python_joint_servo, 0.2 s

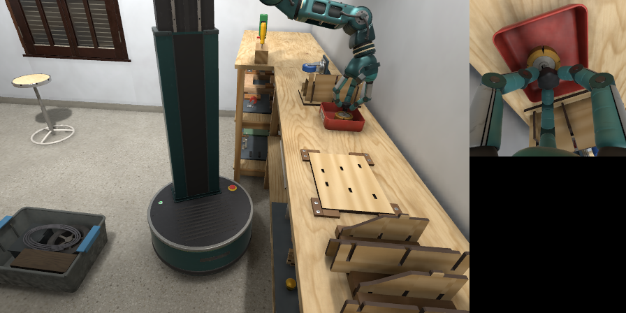R joints -64 35 45 -26 -59 -126, 327 439 888, -13 -5 -99, -94 -32 14, 29, tips 0 -22 152, 21 12 152, -19 11 152. Torso joints 830. Base. Camera 1006 -196 1244, -78 28 -56, 33 95 3
arm.servo_j([-1.111, 0.612, 0.790, -0.448, -1.033, -2.204])
arm.gripper.move(0.029)
arm.move_thumb(0.000, -0.022, 0.152)
arm.move_index(0.021, 0.012, 0.152)
arm.move_middle(-0.019, 0.011, 0.152)
torso.move(0.830)
base.move(0.000, 0.000, 0.000)

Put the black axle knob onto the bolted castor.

arm.servo_j([-1.111, 0.609, 0.803, -0.446, -1.042, -2.209])
arm.gripper.move(0.026)
arm.move_thumb(0.000, -0.023, 0.152)
arm.move_index(0.019, 0.011, 0.152)
arm.move_middle(-0.019, 0.011, 0.153)
